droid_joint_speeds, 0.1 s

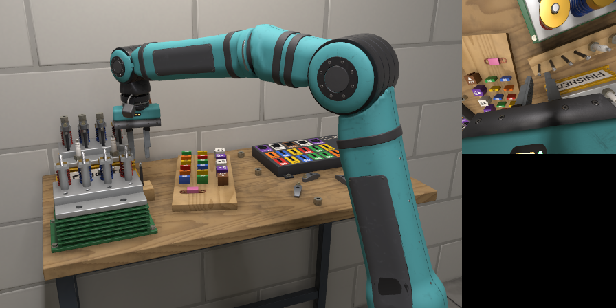R joints -22 13 86 0 81 39, 733 275 123, 0 0 -100, 28 96 0, 24. Base. Camera -335 613 531, 82 -46 -35, -49 -87 0

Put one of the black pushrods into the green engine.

[0.00, 0.02, 0.16, 0.00, -0.18, 0.00, 0.78, 0.000, 0.000, 0.00]
